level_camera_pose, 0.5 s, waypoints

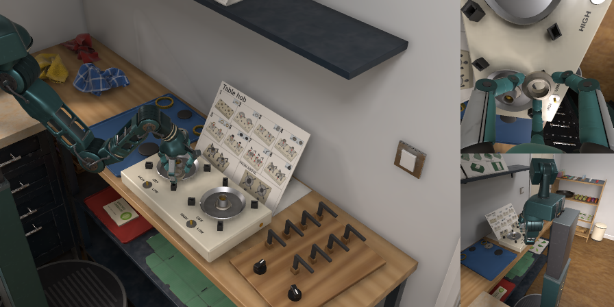R -174 1209 1398, 0 100 1, -92 0 -39, 52, tips 0 -33 152, 31 18 152, -30 17 152. Base. Camera 1343, 0 63 78, 100 0 0
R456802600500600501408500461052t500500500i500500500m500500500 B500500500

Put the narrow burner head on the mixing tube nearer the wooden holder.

R483800583500600500404500470038t500511497i488492496m513493495 B499500500
